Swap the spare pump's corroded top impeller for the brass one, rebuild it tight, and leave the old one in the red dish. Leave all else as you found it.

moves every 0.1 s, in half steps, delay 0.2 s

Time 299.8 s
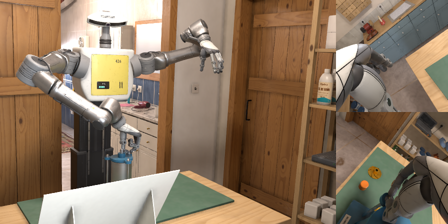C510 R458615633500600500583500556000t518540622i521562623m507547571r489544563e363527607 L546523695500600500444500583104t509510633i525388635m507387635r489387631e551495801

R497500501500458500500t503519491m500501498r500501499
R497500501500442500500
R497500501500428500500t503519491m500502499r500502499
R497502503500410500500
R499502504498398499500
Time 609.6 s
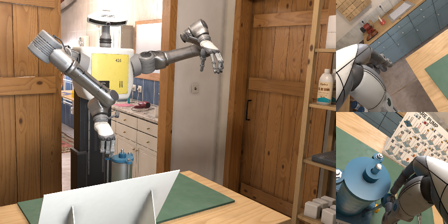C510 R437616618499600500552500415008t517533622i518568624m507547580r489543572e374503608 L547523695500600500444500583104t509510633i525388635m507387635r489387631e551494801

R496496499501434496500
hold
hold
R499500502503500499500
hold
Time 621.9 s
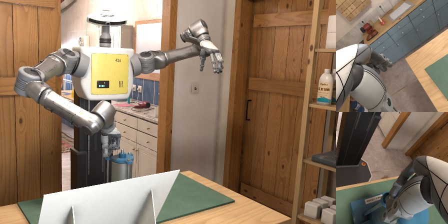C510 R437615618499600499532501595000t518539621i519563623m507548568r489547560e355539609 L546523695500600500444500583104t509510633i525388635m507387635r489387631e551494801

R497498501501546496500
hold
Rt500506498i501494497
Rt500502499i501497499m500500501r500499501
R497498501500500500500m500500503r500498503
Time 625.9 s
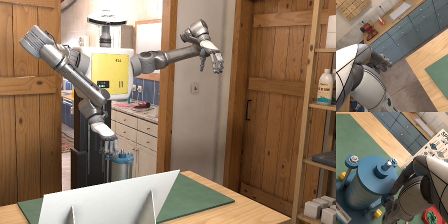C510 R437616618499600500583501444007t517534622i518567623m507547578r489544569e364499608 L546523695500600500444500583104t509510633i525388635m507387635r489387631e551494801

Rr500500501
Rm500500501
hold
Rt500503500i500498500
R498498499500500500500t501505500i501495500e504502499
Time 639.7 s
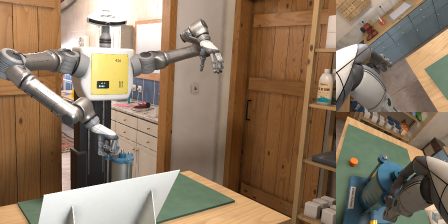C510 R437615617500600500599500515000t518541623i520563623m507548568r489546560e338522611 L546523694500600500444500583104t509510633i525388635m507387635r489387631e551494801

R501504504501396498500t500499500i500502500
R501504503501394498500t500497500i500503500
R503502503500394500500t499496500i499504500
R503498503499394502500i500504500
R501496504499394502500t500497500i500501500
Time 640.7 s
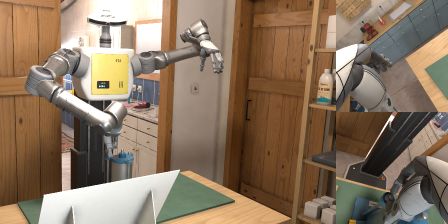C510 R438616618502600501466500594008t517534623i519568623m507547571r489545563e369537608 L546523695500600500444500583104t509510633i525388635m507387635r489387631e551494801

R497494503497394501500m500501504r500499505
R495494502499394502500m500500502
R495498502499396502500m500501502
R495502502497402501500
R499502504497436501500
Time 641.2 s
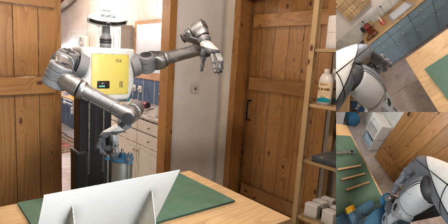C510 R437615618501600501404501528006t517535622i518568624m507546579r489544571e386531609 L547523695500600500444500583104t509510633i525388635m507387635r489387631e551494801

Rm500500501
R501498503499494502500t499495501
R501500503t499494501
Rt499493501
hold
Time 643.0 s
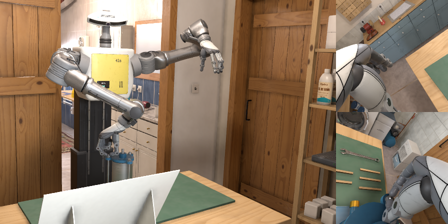C510 R437615619500600500400500490000t518539622i519562623m507547576r489544567e390527609 L546523695500600500444500583104t509510633i525388635m507387635r489387631e551494801

Rt502518492m500500497r500501497
R497500501500504500500t502518492m500500497r500501497
R497500503500512500500t502518492m500500497
R497502503500522500500t502518492m500501497r500501498
R497502501500532500500t502518492
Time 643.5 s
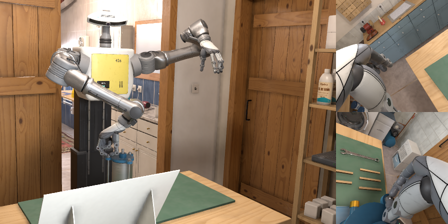C510 R437615619500600500400500491000t518539622i519562624m507547571r489545562e390527609 L546523695500600500444500583104t509510633i525388635m507387635r489387631e551494801

R497502501500548500500t502518492m500501499r500501499
R497502501500560500500t502518492m500501499
R497502501500566500500t502518492
R498502499501566498500t502518492
R498502499501566498500t502518492
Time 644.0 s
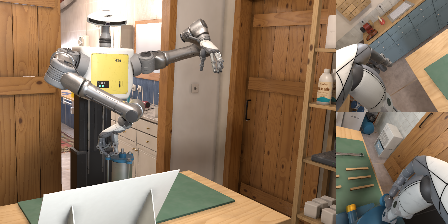C510 R437615619500600500403500525000t518539622i519562624m507548568r489546560e388530609 L546523695500600500444500583104t509510633i525388635m507387635r489387631e551494801

R498502499500566500500t502518492
R498502499500568500500t502518492
R496502499500568500500t502518492
R496502499501566498500t502518491i504483490
R494504498500566500500t502519491
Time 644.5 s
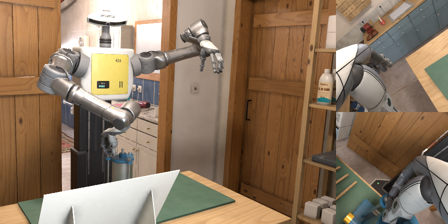C510 R438615619500600500434500575000t518539622i519561624m507549567r489546560e380536609 L546523695500600500444500583104t509510633i525388635m507387635r489387631e551494801

R494504498500566500500t502519491
R492504497500560500500t502520491i503485492e451506500
R491504497501536498500t502519491
R488504498t502519491
Rt502519491
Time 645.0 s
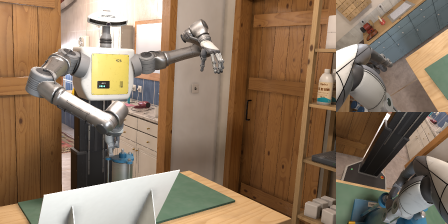C510 R439615619500600500480500598000t518538622i519560623m507549567r489546560e368538608 L547523695500600500444500583104t509510633i525388635m507387635r489387631e551494801

Rt502519491
R496498501t502519491
Rt502519491
Rt502519491
R494500500t502519491
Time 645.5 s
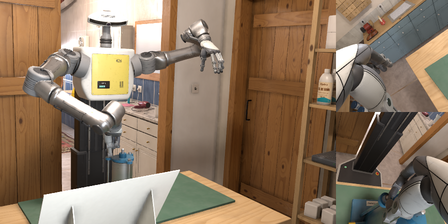C510 R439615619500600501490499599000t518538622i520560623m507549567r489546560e366538608 L547523695500600500444500583104t509510633i525388635m507387635r489387631e551495801

R497498501t502519491
Rt502519491
Rt502519491
Rt502519491
Rt502517492i502488494
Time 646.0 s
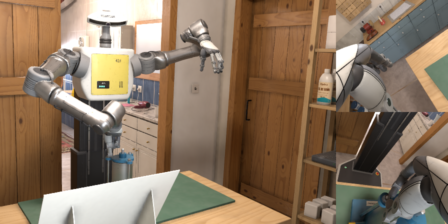C510 R439615619500600501490499600000t518539622i520560623m507549567r489546560e367538608 L546523695500600500444500583104t509510633i525388635m507387635r489387631e551494801

R493500502500488500500t501507497i501495498
R487504500498470499500t500499500i499500500
R487504502497442501500i500501500
R489504500497414501500t500499500i500501500
R494502500500396500500t500499500i500501500
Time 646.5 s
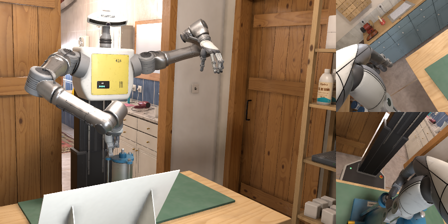C510 R438615619501600500476500597001t518538622i519561623m507549567r489546560e369538608 L547523695500600500444500583104t509510633i525388635m507387635r489387631e551494801

R496502501499396502500t500498500i500502500
R497500501499428502500t499495500i499504500
R497498501499468502500
Rt500498500i500503499
Ri500501500m500499504r500499504
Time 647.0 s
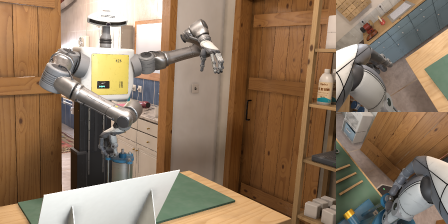C510 R438615619501600501416500555007t517534622i519565623m507549567r489546560e383534609 L547523695500600500444500583104t509510633i525388635m507387635r489387631e551495801

Rt500501500i500501500m500499506r500499506
Rm500499506r500499506
Rt500503500i499499501m500499510r500498508
R499498504t501505500i500496501
Rt501505500
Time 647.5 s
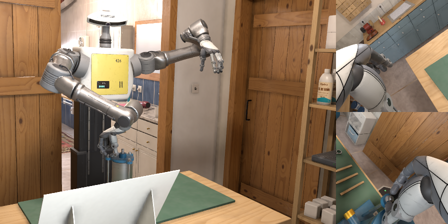C510 R437615619500600500416500554008t517533622i519567623m507547574r489545566e384534609 L546523695500600500444500583104t509510633i525388635m507387635r489387631e551495801

Rt501505500i501495500
Rt501505500i501494500
Rt500503499i500496498
Rt501515494i502485492m500500497r500501498
Rt503526487i505476483r500500497
Rt503527486i505476484m500500496r500500497
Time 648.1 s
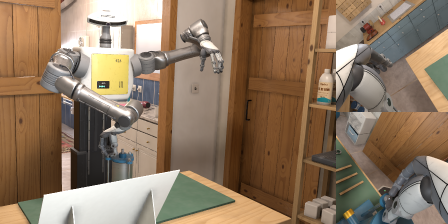C510 R438615619500600500416500554000t518538623i519562624m507547581r489543571e384533609 L546523695500600500444500583104t509510633i525388635m507387635r489387631e551494801

Rt503527486m500500496r500500497
Rt503528486i505476484r500500497
Rt503528485i505475483m500500497r500500497
Rt503529485m500500497r500500497
Rt504530484i506474482m500500497r500501497
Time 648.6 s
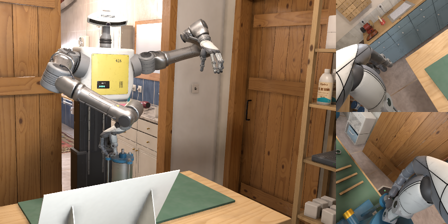C510 R438615619500600500416500554000t518539623i519561623m507547575r489544567e384533609 L547523695500600500444500583104t509510633i525388635m507387635r489387631e551495801

R496502499500508500500t504530484i506473482m500500497r500501497
R496502499500520500500t504531483i506473481m500500497r500501497
R496502499500528500500t504531483m500501497r500501498
R496502499500530500500t504531483r500501498
R496502499500530500500t504531482r500501499
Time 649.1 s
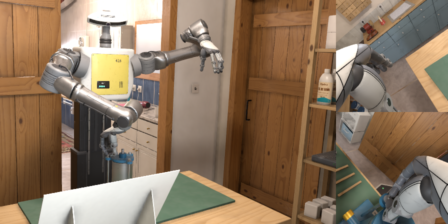C510 R438615619500600500419500559000t518539623i519561623m507547570r489545562e384534609 L546523695500600500444500583104t509510633i525388635m507387635r489387631e551495801

R496502499500530500500t504531482m500501499r500501499
R494502498498520499500t504531482
Rt504531482
Rt504531482
R494502498501502498500t504531482
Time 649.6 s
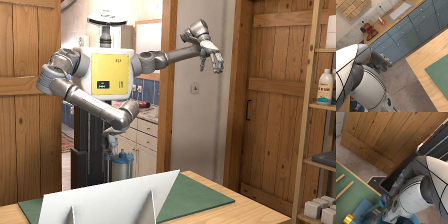C510 R438615619500600500435500576000t518540623i519561623m507549568r489546560e380536609 L547523695500600500444500583104t509510633i525388635m507387635r489387631e551495801

Rt504531482
R494502498500512500500t504531482
R494502498500524500500t504531482
R494502498500522500500t504531482
Rt504531482
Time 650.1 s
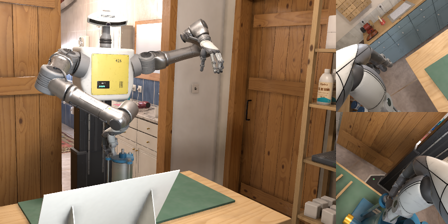C510 R438615619500600500440500580000t518539623i519561623m507549568r489546560e379536608 L547523695500600500444500583104t509510633i525388635m507387635r489387631e551495801

R494502498500504500500t504531482
Rt504531482i506473482
Rt504531482
Rt504531482
Rt504531482
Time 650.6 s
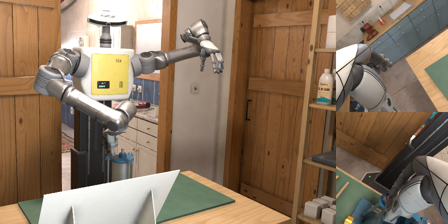C510 R438615619500600500446500584000t518540623i519561623m507549568r489546560e377537608 L547523695500600500444500583104t509510633i525388635m507387635r489387631e551495801

Rt504531482
Rt504531482
Rt504531482
Rt504531482
Rt504531482
Rt504531482
Rt504531482
Rt504531482
Rt504531482
Rt504531482
Rt504531482
Rt504531482
Rt504531482
Rt504531482
Rt504531482
Rt504531481
Rt504531481
Rt504531481
Rt504531481
Rt504531481
Rt504531481
Rt504531481i506473482
Rt504531481
Rt504531481
Rt504531481
Rt504531481
Rt504531481
Rt504531481
Rt504531481
Rt504531481
Rt504531481
Rt504531481
R494504500500502500500t504531481
R494504500500514500500t504531481
R494504500500524500500t504531481
R494504500500528500500t504531481
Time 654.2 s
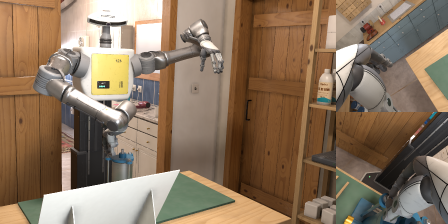C510 R438615619500600500446500584000t518540623i519561624m507549568r489546560e377537608 L547523695500600500444500583104t509510633i525388635m507387635r489387631e551495801

R494504500498526499500t504531481
R494504500500518500500t504531481
R494504500500508500500t504531481
Rt504532481i506474483
Rt504532481
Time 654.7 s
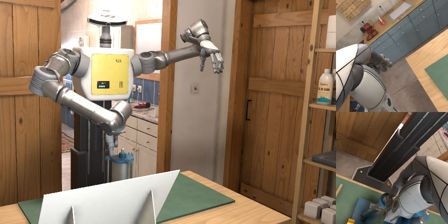C510 R438615619500600500463500593000t518540623i519561624m507549568r489546560e373538608 L547523695500600500444500583104t509510633i525388635m507387635r489387631e551495801

R494504500500504500500t504531481
R494504500500516500500t504531481
R494504500500526500500t504531481
R494504500500520500500t504532481
Rt504532481
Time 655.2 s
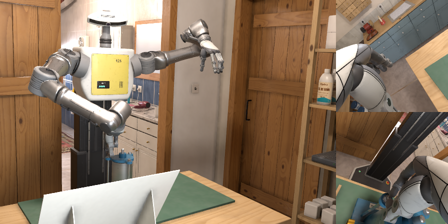C510 R438615619500600500468500595000t518540623i519561624m507549568r489546560e372538608 L547523695500600500444500583104t509510633i525388635m507387635r489387631e551495801

Rt504532481
Rt504531481
Rt504531481
R493504502500514500500t504531480
R491504501500530500500t504532480
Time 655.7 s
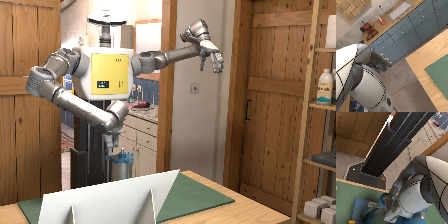C510 R438615619500600500476500597000t518540623i519561624m507549568r489546560e370538608 L547523695500600500444500583104t509510633i525388635m507387635r489387631e551495801

R491504501500540500500t504532480i506474483
R491504501500542500500t504532480
R491504501500542500500t504532480
R491504501500542500500t504532480
R489504502500530500500t504532480
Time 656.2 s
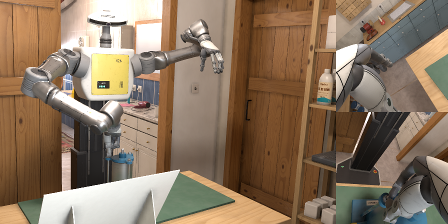C510 R439615618500600500500500600000t518540623i519561624m507549568r489546560e363539608 L547523695500600500444500583104t509510633i525388635m507387635r489387631e551494801

Rt504532480
Rt504531480
R487502506t503531480
R495498502500500500500t503531480
Rt503531480
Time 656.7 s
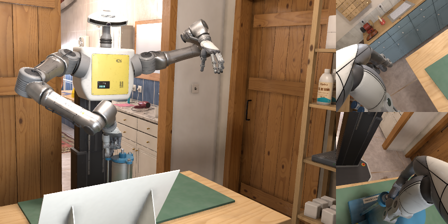C510 R439615618500600500520500598000t518540623i519561624m507549568r489546560e358539609 L547523695500600500444500583104t509510633i525388635m507387635r489387631e551494801

Rt503530481
Rt503529482
Rt502528484i505476485
R485500505500510500500t501514493i503488494
R483502507502526501500t500500499i500500499
R481504506501542503500t500499500i500501500
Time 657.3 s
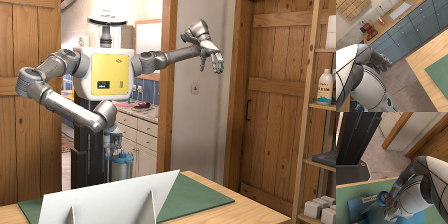C510 R440615618501600500521500598000t518542622i519560624m507549568r489546560e358539609 L547523695500600500444500583104t509510633i525388635m507387635r489387631e550494801

R479504505501552503500
R483502505500558500500t500501499i499502500
R490504503501560498500t500501499i499501500
R497504501501544498500t500497499i499505499m500500501r500499501
R500502500501522498500t499494500i499506500m500499506r500498505
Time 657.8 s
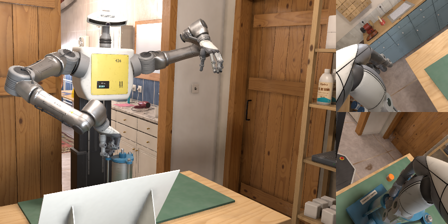C510 R437615618499600500559501581001t518538623i519563624m507549568r489546560e348538610 L546523695500600500444500583104t509510633i525388635m507387635r489387631e551494801

Rt499494500i499506500r500497507
Rt500497500i500502500m499500506r500498508
Rm499500506r500499506
Ri500499500m500500506r500500504
Rm500500502
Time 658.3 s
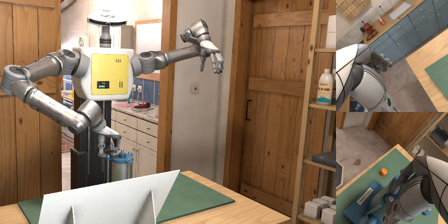C510 R437615618500600500570500571009t517533622i518569624m507548574r489543568e343538611 L547523694500600500444500583104t509510633i525388635m507387635r489387631e551495801

Rm500500502
Rm500500502
Rm500500502
Rm500500501
R497498503
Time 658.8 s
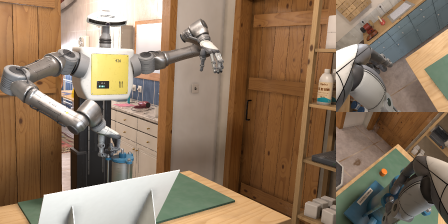C510 R437615618500600500570500571008t517533622i518568624m507547580r489543571e343538611 L546523695500600500444500583104t509510633i525388635m507387635r489387631e551495801

hold
R499498502500496500500
R500498500500492500500
R501498498
hold
